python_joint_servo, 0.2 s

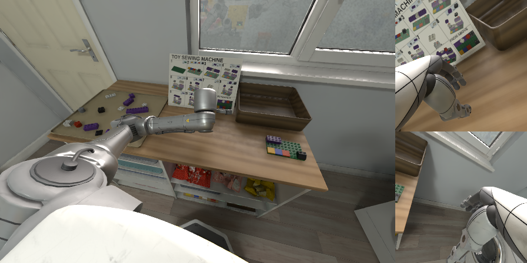R joints 36 125 -38 118 -84 48 -140, 463 -470 248, 0 0 -100, 97 -26 0, 104, tips 9 -10 133, 25 112 135, 7 113 135, -11 113 131. L joints 43 42 -48 129 26 -108 83, 586 170 68, 1 -1 -100, -96 -27 0, 41, tips 14 -22 134, 26 -79 135, 6 -79 135, -11 -43 71. Torso joints 637. Base. Head 24 48. Camera 126 31 534, 61 27 -74, 41 -91 0
right.servo_j([0.631, 2.176, -0.657, 2.054, -1.465, 0.830, -2.451])
right.gripper.move(0.104)
right.move_thumb(0.009, -0.010, 0.133)
right.move_index(0.025, 0.112, 0.135)
right.move_middle(0.007, 0.113, 0.135)
right.move_ring(-0.011, 0.113, 0.131)
left.servo_j([0.752, 0.736, -0.841, 2.249, 0.459, -1.889, 1.453])
left.gripper.move(0.041)
left.move_thumb(0.014, -0.022, 0.134)
left.move_index(0.026, -0.079, 0.135)
left.move_middle(0.006, -0.079, 0.135)
left.move_ring(-0.011, -0.043, 0.071)
torso.move(0.637)
base.move(0.000, 0.000, 0.000)
head.move(0.418, 0.837)

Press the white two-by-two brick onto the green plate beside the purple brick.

right.servo_j([0.630, 2.176, -0.656, 2.054, -1.467, 0.831, -2.450])
left.servo_j([0.666, 0.852, -0.757, 2.313, 0.492, -1.851, 1.412])
left.move_ring(-0.011, -0.044, 0.071)
